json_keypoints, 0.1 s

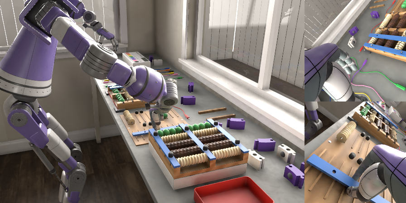R 403 -345 15, 1 0 -100, 1 100 0, 6, tips 16 32 124, 15 61 126, 6 45 63, -11 43 56. L 350 359 196, 0 0 -100, -86 51 0, 61, tips 15 -9 124, 21 -85 125, 4 -85 125, -12 -85 122. Base. Camera 35 -1387 611, 30 87 -39, 95 -32 -1
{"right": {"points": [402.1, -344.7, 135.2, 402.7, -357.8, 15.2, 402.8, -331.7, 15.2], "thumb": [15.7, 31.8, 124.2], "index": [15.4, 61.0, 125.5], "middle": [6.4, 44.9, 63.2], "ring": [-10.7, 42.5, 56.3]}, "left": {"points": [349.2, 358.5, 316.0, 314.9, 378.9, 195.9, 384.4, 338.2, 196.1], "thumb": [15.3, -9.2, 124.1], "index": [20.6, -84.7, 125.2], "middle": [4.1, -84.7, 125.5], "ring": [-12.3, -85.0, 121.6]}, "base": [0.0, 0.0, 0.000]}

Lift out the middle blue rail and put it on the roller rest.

{"right": {"points": [402.0, -344.1, 134.5, 402.3, -354.3, 14.5, 402.5, -334.3, 14.5], "thumb": [15.7, 36.8, 123.1], "index": [16.4, 56.0, 124.5], "middle": [6.3, 44.9, 63.1], "ring": [-10.7, 42.6, 56.3]}, "left": {"points": [349.4, 358.3, 316.0, 314.9, 378.8, 195.9, 384.7, 337.9, 196.1], "thumb": [15.3, -8.7, 124.1], "index": [20.6, -85.0, 125.4], "middle": [4.0, -85.4, 124.9], "ring": [-12.4, -84.3, 122.1]}, "base": [-0.2, 0.0, 0.000]}
